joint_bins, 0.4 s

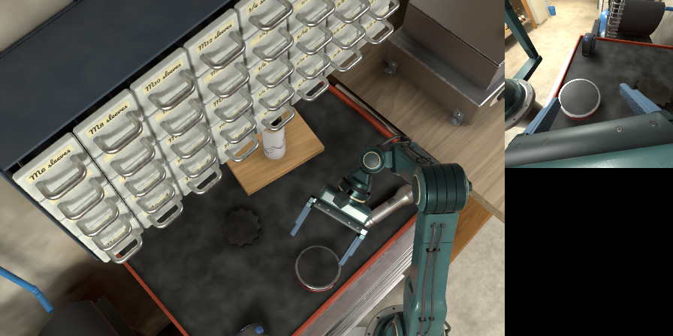R joints 41 23 127 -71 55 78, 265 3 80, -11 81 -58, 93 29 22, 110. Camera 23 298 1277, 36 -24 -90, -67 -74 -7

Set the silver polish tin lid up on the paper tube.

133 163 134 108 131 154 255
